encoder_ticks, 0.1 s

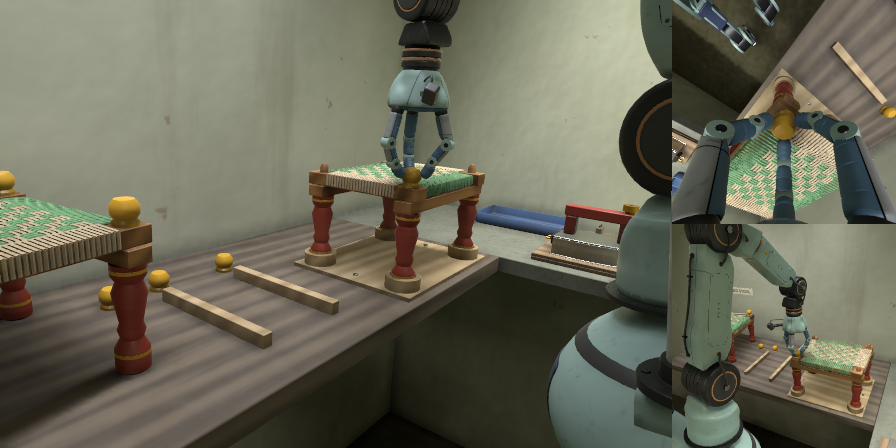R joints 4 -1 123 1 49 -22, 343 -23 210, 0 0 -100, 95 31 0, 29, tips 0 -22 146, 19 11 147, -20 12 146. Torso joints 252. Base. Camera -146 621 322, 69 -68 -25, -69 -72 5
2090,2037,3451,2055,2601,1799,29,0,-22,146,19,11,147,-20,12,146,252,0,0,2048

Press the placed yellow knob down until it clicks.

2093,2046,3458,2056,2586,1795,42,0,-28,147,24,14,147,-26,15,147,252,0,0,2048
